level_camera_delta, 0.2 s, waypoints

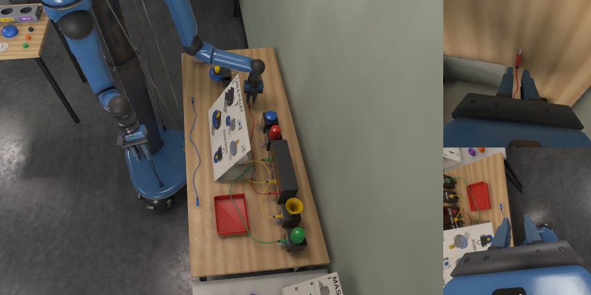R -297 1066 630, 23 90 -37, -97 19 -15, 30. L 151 1320 1125, -7 100 -6, 100 7 5, 20. Base. Camera 1379, 0 85 53, 100 0 0

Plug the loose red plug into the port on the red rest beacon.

R500500500 L499522499500499500500 B500500500
